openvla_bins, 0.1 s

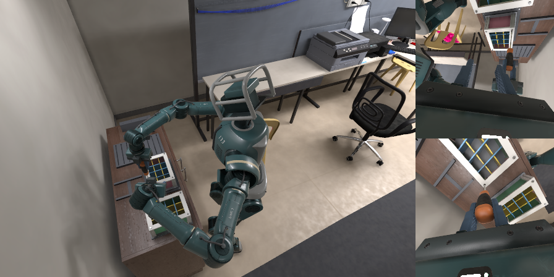R -322 140 1115, 1 69 73, 99 9 -9, 29. L -214 194 944, 4 -2 100, -100 -4 4, 46. Base. Camera 1975, -1 -69 -72

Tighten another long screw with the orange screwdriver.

128 128 128 128 128 128 1 128 128 128 128 128 128 106 128 128 128
